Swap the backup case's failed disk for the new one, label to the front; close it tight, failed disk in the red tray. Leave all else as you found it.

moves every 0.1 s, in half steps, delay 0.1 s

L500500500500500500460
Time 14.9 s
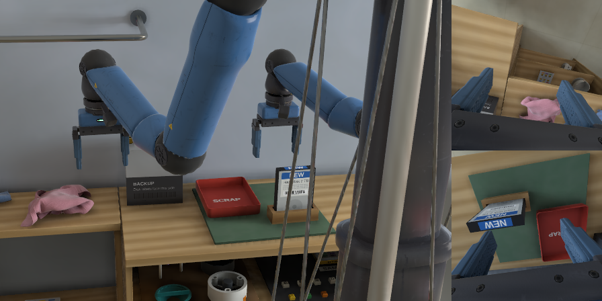C522 R537657634500600500403500475094e585614572 L434651597500600500403500475094e483617538

R508500506502502501500 L506500502502510501460
R522498513503506502500 L515500506503524502460
R545498527505512503500 L532502510503548502460
R568500543509518504500 L549502517500576503470
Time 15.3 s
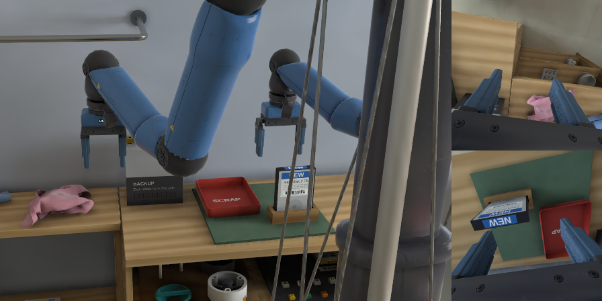C522 R541657636499600502402499478094e586614571 L436652598499600502401499489063e484618538

R582500550511522505500 L559504520500592503500
R589500551508524506500 L562504519499598502500
R591498545505524503500 L561504521499600502500
R593500538503524500500 L561504521499600502500
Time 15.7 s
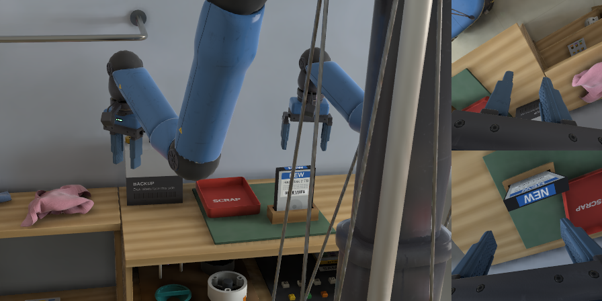C522 R559657647496600508400496495094e594616572 L449652602498600502417497556040e490619536

R593500534503524500500 L561504521499600502500
R596500531500524500500 L561504521499598502500
R596498526500524500500 L562504519499598502500
R596498524501522498500 L561504518500596500500
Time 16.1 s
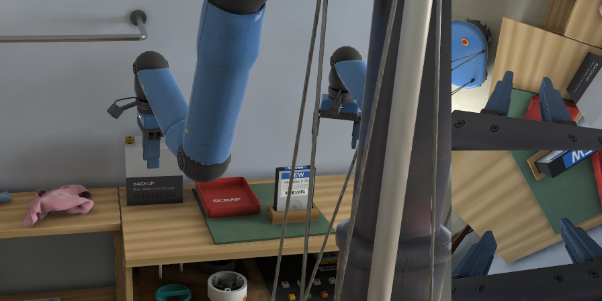C522 R580657655497599510401496514094e601616574 L463654607498600502480498598040e494620536

R579500517501518498500 L548504515498578499500
R554500511500514500500 L532502510496554499500
R530498506500508500500 L517500504496530499500
R510498502 L506500502
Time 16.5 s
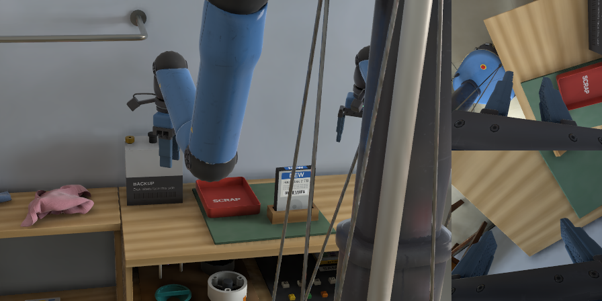C522 R596657659498599510404495526094e606616575 L473654610499600500532500595040e497620537

L500500500500502497500
hold
hold
hold
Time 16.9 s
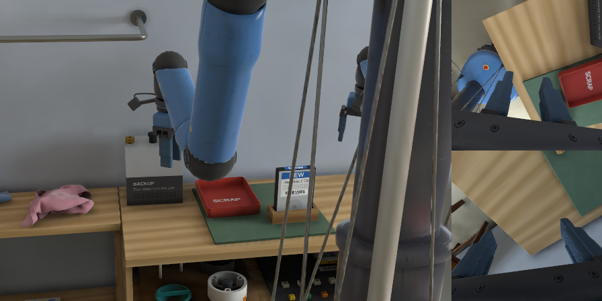C522 R596657659498599510404496527094e607616575 L473654610501600500534500594040e497620538

hold
B504498497
B511495493
B519493489
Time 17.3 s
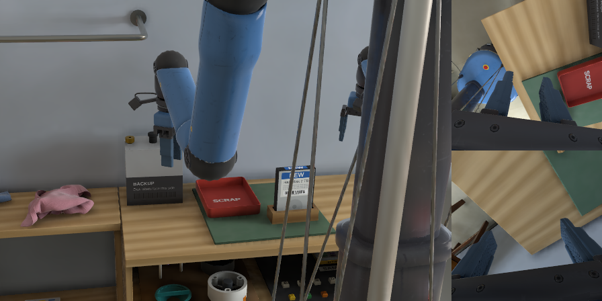C522 R597657659499599511404496527094e607616576 L473654611501600500535500594040e497620539

B524490487
B528488484
B529488483
B529488483
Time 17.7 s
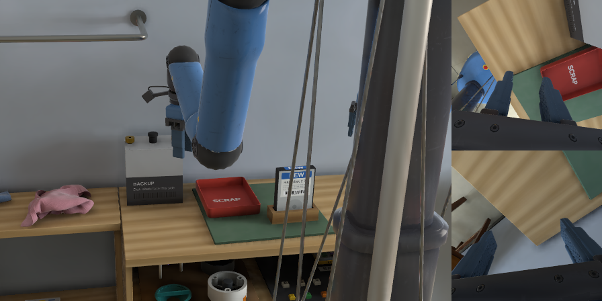C522 R606657670499599510405496532094e611616584 L480654628501600500539500592040e501620552

B526489484
B522490486
B517493489
B511496494
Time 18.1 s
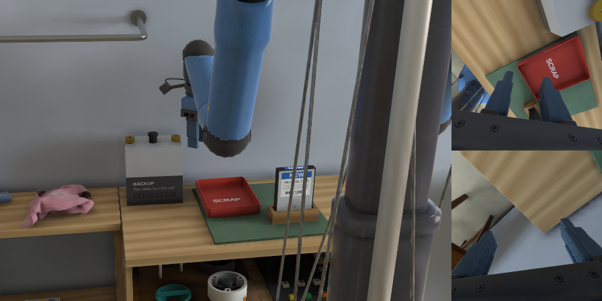C522 R616657680499599510407496536094e617616595 L488654644500600500543500590040e505620568

hold
hold
hold
hold
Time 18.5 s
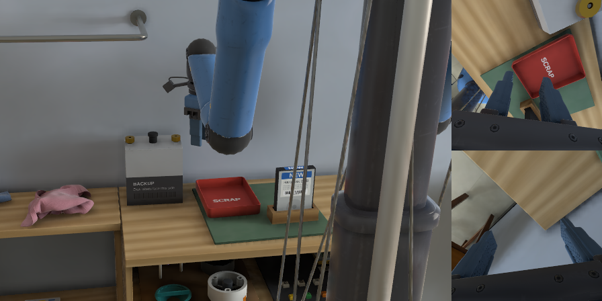C522 R617657682499599510407496537094e619616597 L489654646500600500544500590040e506620572

hold
hold
hold
hold
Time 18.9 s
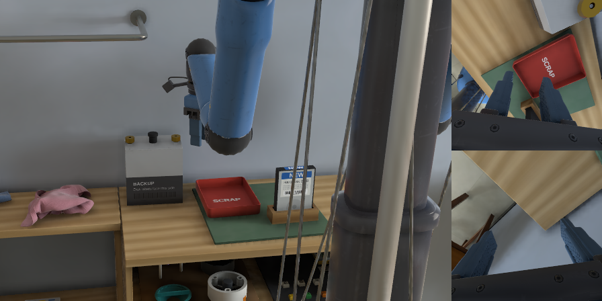C522 R617657681499599510407496537094e619616597 L489654646500600500544500590040e506620571

hold
L498498499
L489498512500502500500
L477498528500506500500
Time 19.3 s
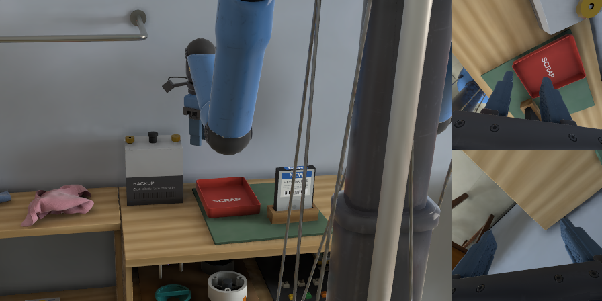C522 R617657681500599510407496536094e619616597 L489654646501600500544500590040e506620572

L460496551500510500500
L445494570500514500500
L438494578500516500500
L440494574500514500500
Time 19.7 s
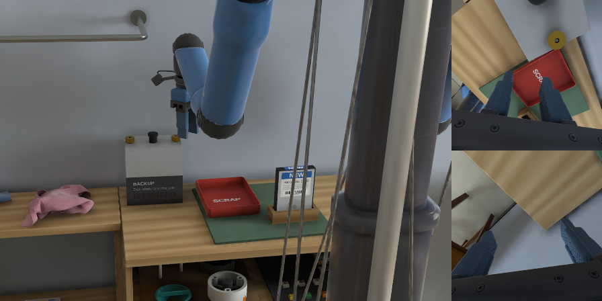C522 R617657681499599510407496537094e619616597 L479653659501600499551500586040e501615582

L454492557502510501500
L471494536502508501500
L486498517
hold
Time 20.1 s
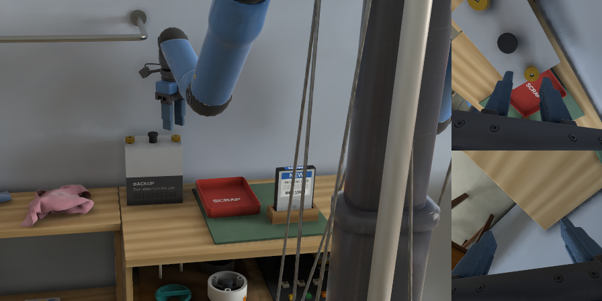C522 R617657681500599510407496536094e619616597 L470653670501600499558500582040e495606595

hold
L501498498
L502500501500500500496
L507506504
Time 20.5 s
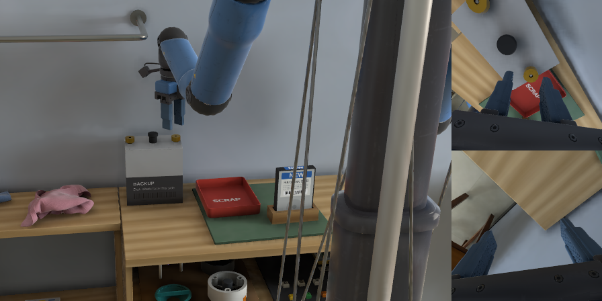C522 R617657681499599510407496537094e619616597 L470652670501600500558500582040e495606595

L513516505500502500500
L510530503
L503538502
L501538498
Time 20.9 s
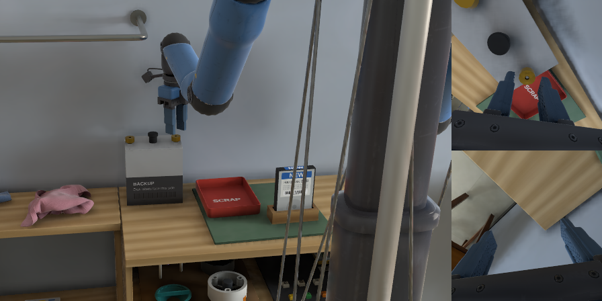C522 R617657681499599510407496537094e619616597 L471657671501600499558500581036e496606595

L501532498
L500518500
hold
hold
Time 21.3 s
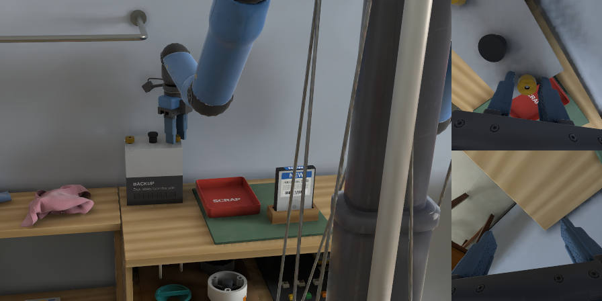C522 R617657681500599510407496537094e619616597 L471663671501600499558500581036e496606595

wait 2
L498500499500500500476
hold
L500498500
hold
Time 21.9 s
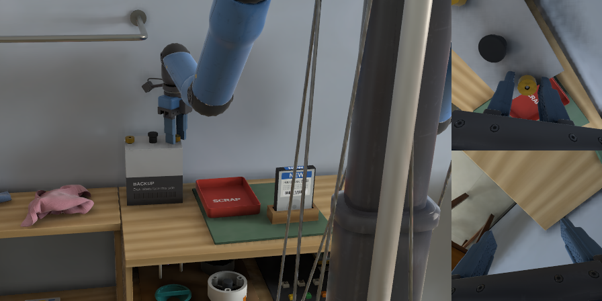C522 R617657681499599510407496537094e619616597 L471663671501600499558500581036e496606595

hold
hold
hold
hold
L501498498500476500500
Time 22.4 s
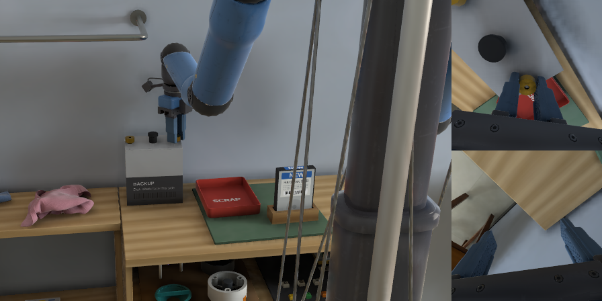C522 R617657681499599510407496537094e619616597 L471663671501600499558500581024e496606595

L500498500500430500500
L500496500500400500500
L500494500500394500500
L498494499499392502500
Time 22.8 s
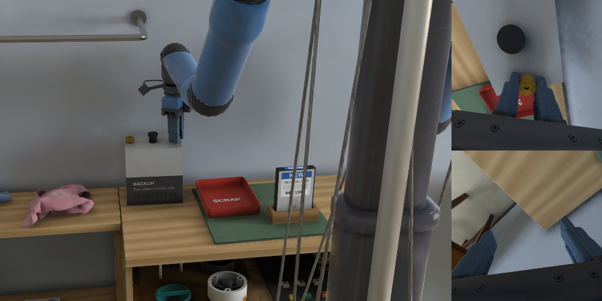C522 R617657681500599510407496537094e619616597 L471663671501600500517500599024e496607595

L499494497499390502500
L499494497499390502500
L499494497497392501500
L501494498497392501500
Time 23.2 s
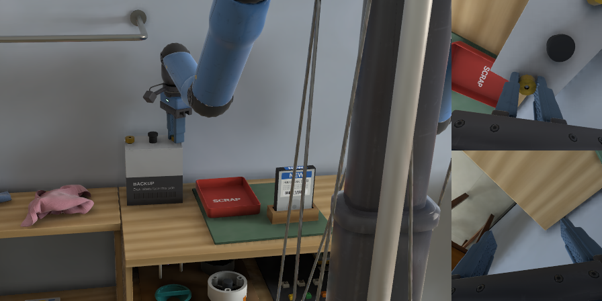C522 R617657682500599510407496537094e619616597 L471663671501600500438500579024e496607594

L501494498497390501500
L501494498500390500500
L501494498500392500500
L501494498498392499500
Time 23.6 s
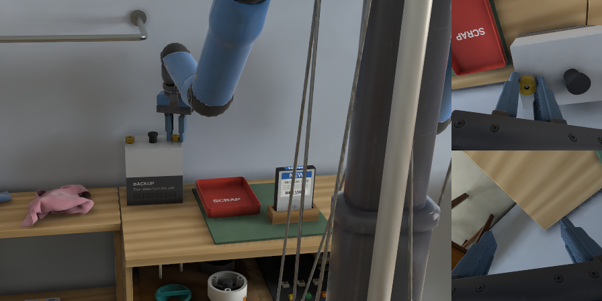C522 R617657682500599510407496536094e619616597 L471663671500600500400500507024e496607595

L501494498498390499500
L501494498500390500500
L501494498499392502500
L501494498497392501500
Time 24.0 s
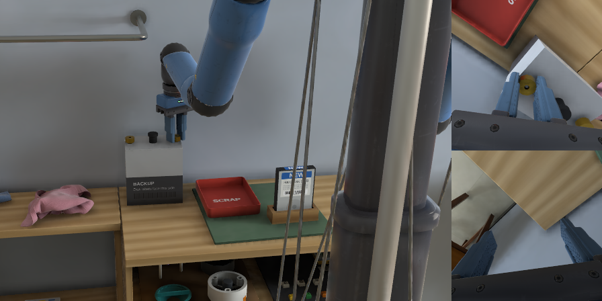C522 R617657682500599510407496536094e619616597 L471663671501600500428501430024e496607595

L501494498500390500500
L501494498500390500500
L501494498500392500500
L501494498500392500500
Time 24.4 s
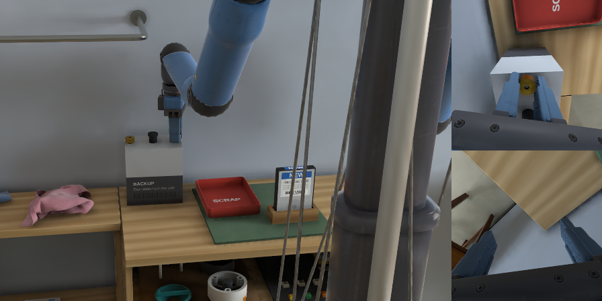C522 R617657682500599510407496537094e619616597 L471663671501600500503500400024e496607595

L501492498497392501500
L503494499497416501500
L503494499500460500500
hold
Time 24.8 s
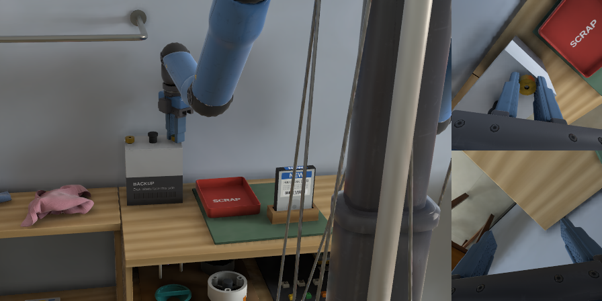C522 R617657681500599510407496537094e619616597 L471663671500600500571500430024e496607595

hold
L501496498500500500510
L501498498500502500508
L501500498500506500500
L503500499500516500500
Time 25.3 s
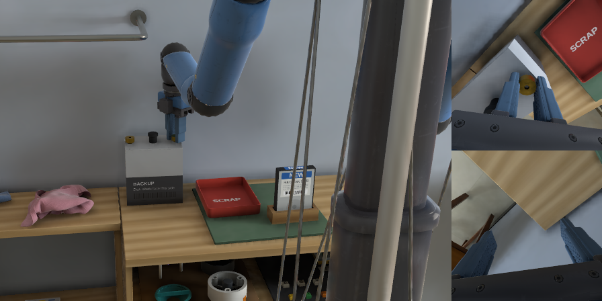C522 R617657681500599510407496537094e619616597 L471663671500600500573500432029e496607595

L501500498500552500500
L498500499500590500500
L498500499500608500500
L500500500501610498500
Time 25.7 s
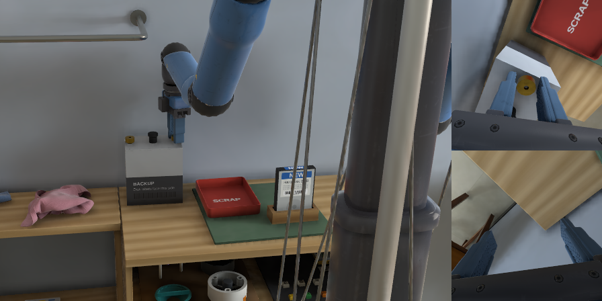C522 R617657681499599510407496537094e619616597 L471663671500600500533500406032e496607595

L501500498501610498500
L501500498500610500500
L500500500500610500500
L500498500500610500500
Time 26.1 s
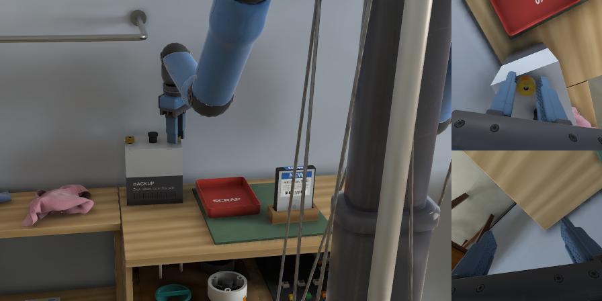C522 R617657681499599510407496537094e619616597 L471663671501600500451500413032e496607595

L500498500500610500500
L500500500500610500500
L500500500501610498500
L501498498501612498500
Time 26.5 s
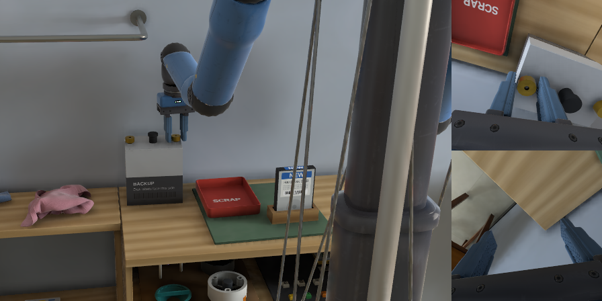C522 R617657681499599510407496537094e619616597 L471663671500600500402500479032e496606595

L501498498500610500500
L500500500502610501500
L500500500502610501500
L500498500500610500500
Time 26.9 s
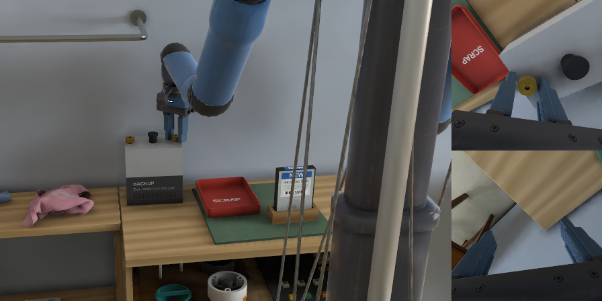C522 R617657681499599510407496537094e619616597 L471663671500600500420500560032e496607595

L500498500500610500500
L500500500500610500500
L501500498500612500500
L500498500501612498500
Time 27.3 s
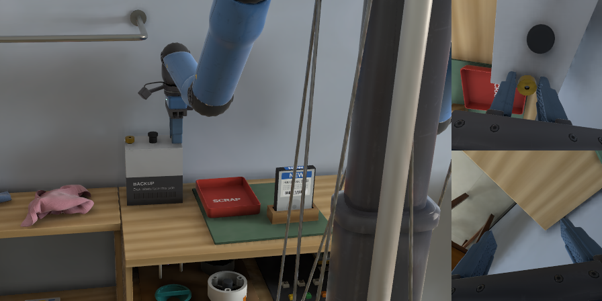C522 R617657681499599510407496537094e619616597 L471663671500600500492500600032e496607595

L500500500501610498500
L498500499500602500500
L500498500500562500500
L500498500500522500500
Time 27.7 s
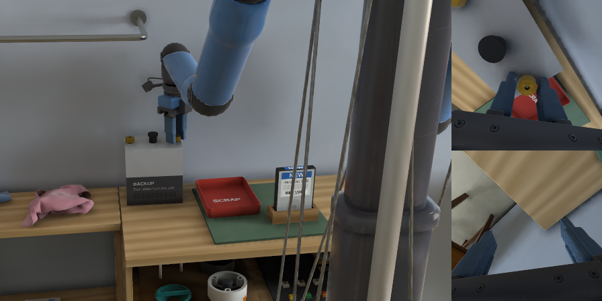C522 R617657681499599510407496537094e619616597 L471663671501600499564500577032e496606595

hold
hold
L500500500502498501485
hold
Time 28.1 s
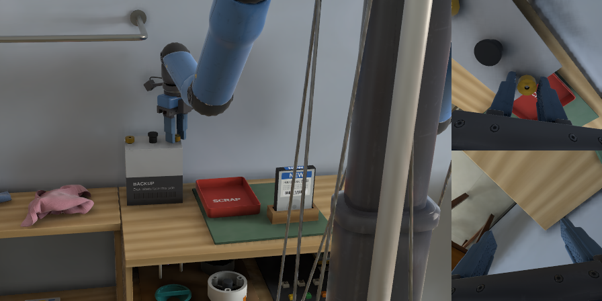C522 R617657681499599510407496537094e619616597 L471663671500600500567500574032e496606595

L501500498500494500500
L501500498500484500500
L501500498500448500500
L501498498500410500491
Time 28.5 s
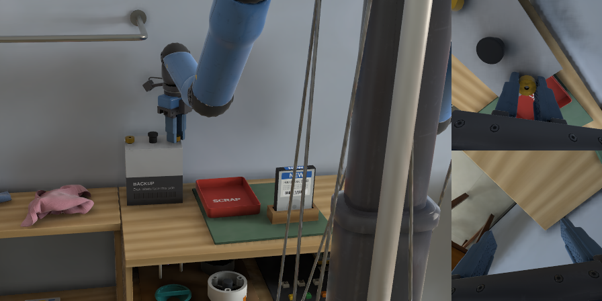C522 R617657681499599510407496537094e619616597 L471663671500600500558500581024e496607595

L501498498500392500500
L501496498500390500500
L501494498500390500500
L501494498500390500500
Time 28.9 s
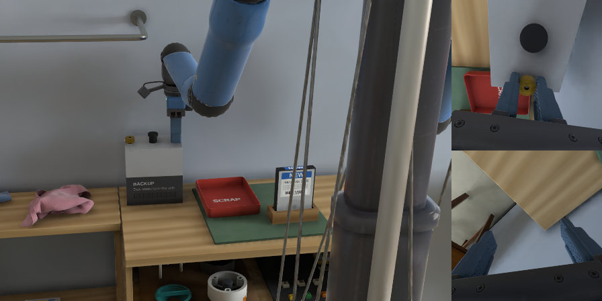C522 R617657682500599510407496537094e619616597 L471663671500600500481500598024e496607594

L501494498500390500500
L501492498500388500500
L501492498500388500500
L501492498500390500500
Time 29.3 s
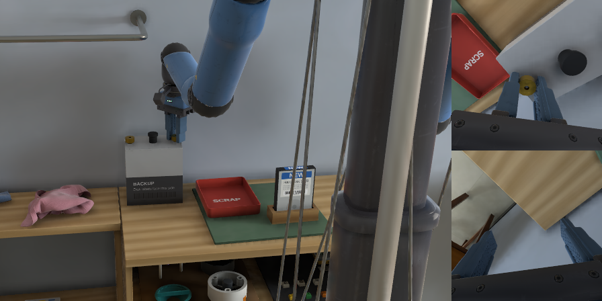C522 R617657682500599510407496537094e619616597 L471663671500600500414500550024e496607594

L501492498500390500500
L501492498500390500500
L501492498500390500500
L501492498500390500500
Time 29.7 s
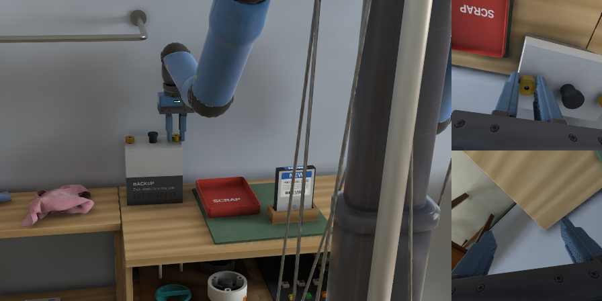C522 R617657682500599510407496537094e619616597 L471663671500600500405500469024e496607594

L501492498501388498500
L501492498501388498500
L501492498500390500500
L501492498500390500500
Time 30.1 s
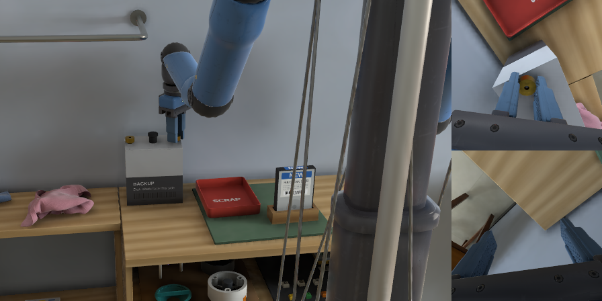C522 R617657682500599510407496537094e619616597 L471663671500600500461500408024e496607594

L501492498500390500500
L501492498500390500500
L501492498500390500500
L501492498500398500500
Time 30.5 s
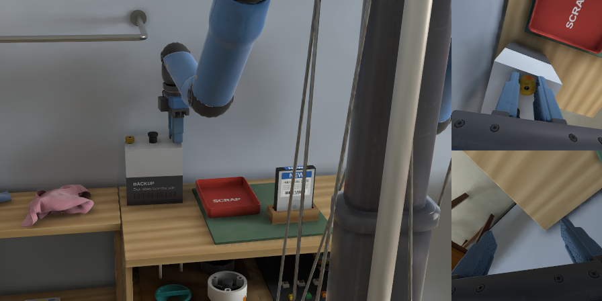C522 R617657682500599510407496537094e619616597 L471663671500600500543500410024e496607594

L501492498500436500500
L501492498500478500500
hold
hold
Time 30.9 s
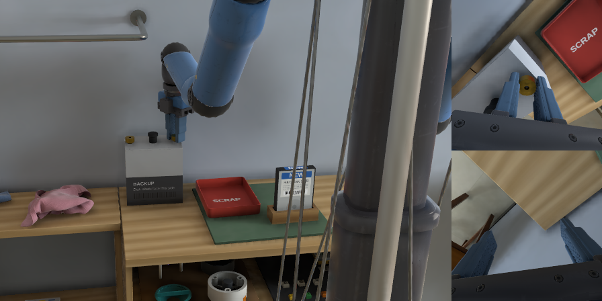C522 R617657682500599510407496537094e619616597 L471663671500600500574500433024e496607594

L501496498501500498510
L501498498501502498508
L501498498500506500500
L501498498500516500500
L501502498500552500500
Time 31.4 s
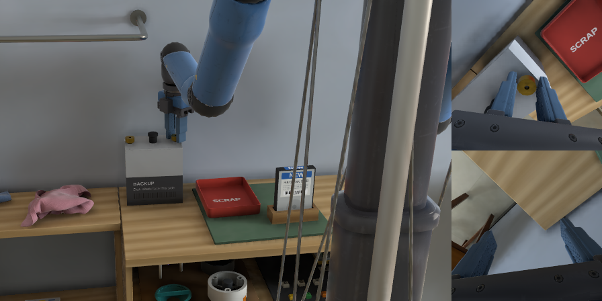C522 R617657681499599510407496537094e619616597 L471662671500600501573500432032e496607594

L501502498500590500500
L501502498500608500500
L500500500500610500500
L500500500500610500500
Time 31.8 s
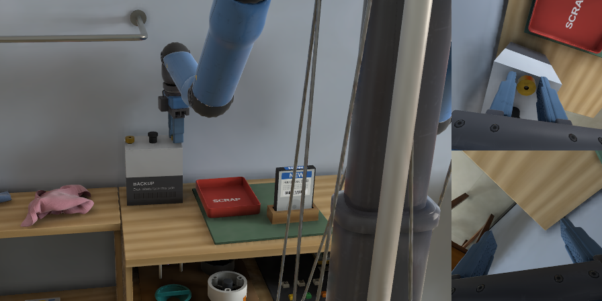C522 R617657681499599510407496537094e619616597 L471663671500600501522501403032e496607594

L500498500500610500500
L501498498500610500500
L501500498500610500500
L500500500500612500500
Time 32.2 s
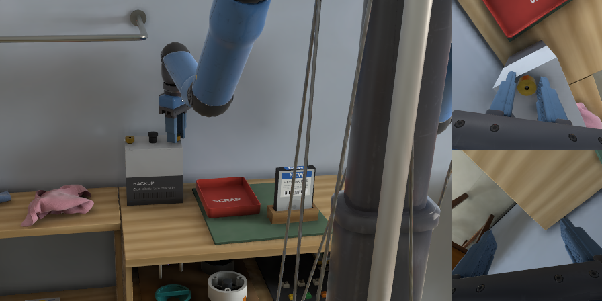C522 R617657681499599510407496537094e619616597 L472663671501600500442501419032e496607595

L500498500502610501500
L500498500502610501500
L500500500500610500500
L500500500500610500500
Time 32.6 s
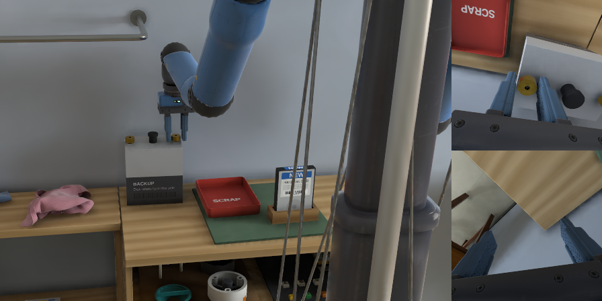C522 R617657681499599510407496537094e619616597 L472663671500600501401500490032e496607594

L498500499500610500500
L499500497500610500500
L501498498502610501500
L500498500502610501500
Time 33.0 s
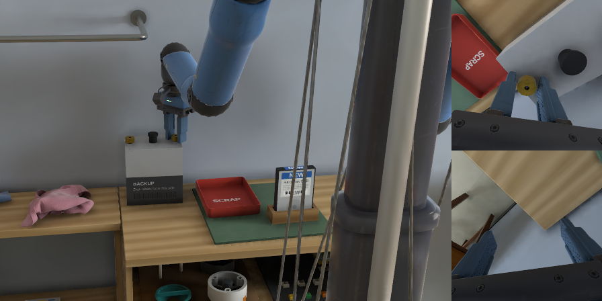C522 R617657681499599510407496537094e619616597 L471663671501600500427501568032e496607595

L500500500500610500500
L500500500500610500500
L500498500502610501500
L500498500502610501500
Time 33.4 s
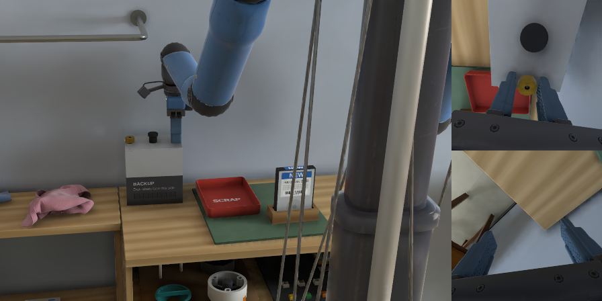C522 R617657681499599510407496537094e619616597 L471663671501600500502500600032e496607595

L501500498500602500500
L501500498500564500500
L500500500500522500500
hold
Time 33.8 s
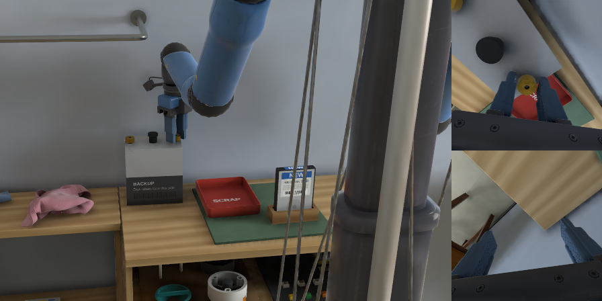C522 R617657681499599510407496537094e619616597 L471663671501600500566499575032e496607594

L500498500
L500498500500500500485
hold
L500498500500498500500
L500498500500494500500
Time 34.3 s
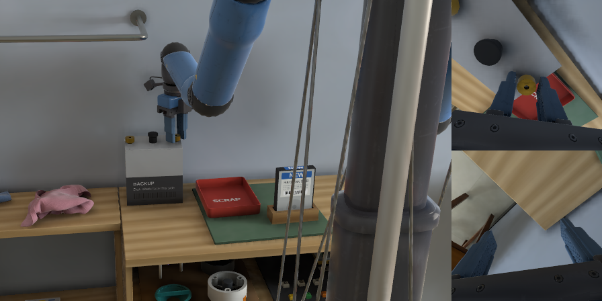C522 R617657681499599510407496537094e619616597 L471663671501600500567500574032e496607595

L500500500500484500500
L500500500500448500500
L500500500500410500500
L500498500500392500491
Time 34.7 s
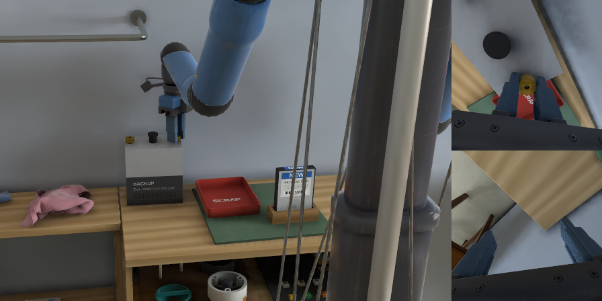C522 R617657681499599510407496537094e619616597 L471663671500600500543500590024e496607595

L500496500500390500500
L500494500500390500500
L500494500500390500500
L500494500500390500500
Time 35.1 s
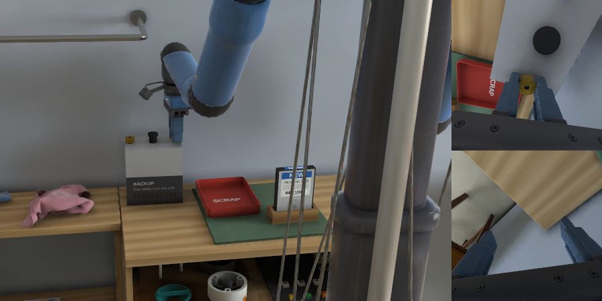C522 R617657682500599510407496537094e619616597 L471662671500600501461500592024e496607594

L500494500500390500500
L501494498498390499500
L501494498498388499500
L501494498498388499500
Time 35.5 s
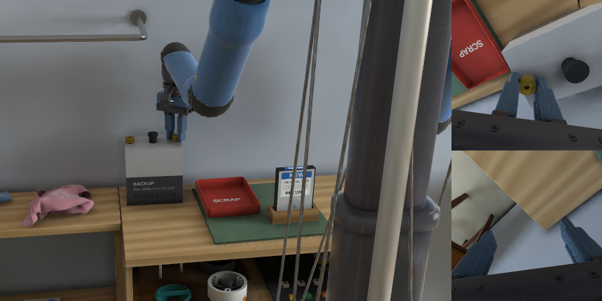C522 R617657682500599510407496537094e619616597 L471662671500600500405500531024e496607594

L501494498500390500500
L501494498500390500500
L501494498500390500500
L501492498500390500500
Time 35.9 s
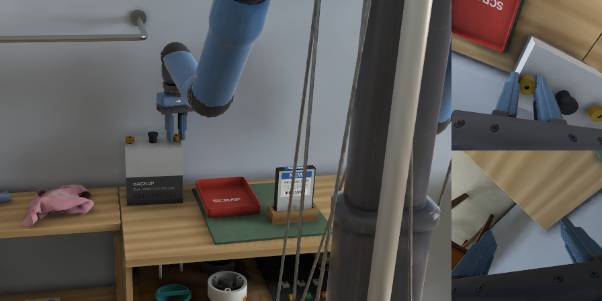C522 R617657682500599510407496537094e619616597 L471662671500600500414500449024e496607594

L501492498501390498500
L501492498501390498500
L501492498500388500500
L503492499500390500500
